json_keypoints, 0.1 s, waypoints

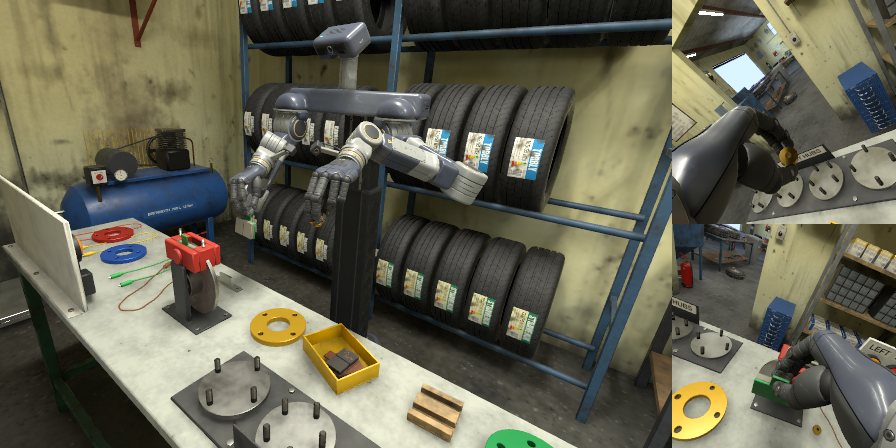R 513 0 1077, 28 30 -91, 96 -13 26, 0, tips 15 39 124, 24 53 125, 6 53 125, -11 42 56, -22 42 51. L 603 291 1153, 44 7 -90, -89 -12 -45, 19, tips 15 -30 124, 23 -64 125, 6 -63 125, -10 -43 56, -22 -42 51. Base. Camera 1140 660 1379, -80 -49 -34, -54 84 5
{"right": {"points": [478.9, -35.2, 1186.9, 503.4, 1.5, 1074.9, 522.6, -1.0, 1080.0], "thumb": [15.0, 39.2, 124.1], "index": [23.6, 53.5, 125.2], "middle": [5.8, 53.4, 125.1], "ring": [-10.5, 42.2, 56.0], "little": [-22.0, 41.5, 51.3]}, "left": {"points": [550.4, 283.2, 1260.0, 586.1, 288.9, 1144.0, 620.3, 293.5, 1161.2], "thumb": [14.7, -29.8, 124.2], "index": [23.5, -63.9, 125.2], "middle": [5.9, -62.9, 124.9], "ring": [-10.0, -42.9, 56.0], "little": [-21.8, -41.8, 51.1]}, "base": [0.0, 0.0, 0.000]}

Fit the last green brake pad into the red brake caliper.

{"right": {"points": [514.2, -56.5, 1203.9, 539.2, -22.5, 1091.1, 558.4, -24.8, 1096.5], "thumb": [16.1, 52.2, 119.7], "index": [22.3, 47.4, 122.5], "middle": [5.4, 46.9, 121.7], "ring": [-10.8, 42.4, 55.6], "little": [-21.2, 40.6, 52.0]}, "left": {"points": [550.4, 283.0, 1260.2, 592.4, 289.6, 1147.3, 614.0, 292.5, 1158.1], "thumb": [16.6, -43.9, 120.1], "index": [22.2, -55.3, 122.6], "middle": [6.2, -57.5, 122.6], "ring": [-10.1, -43.1, 55.8], "little": [-21.4, -41.8, 51.1]}, "base": [-0.4, 0.4, 0.000]}
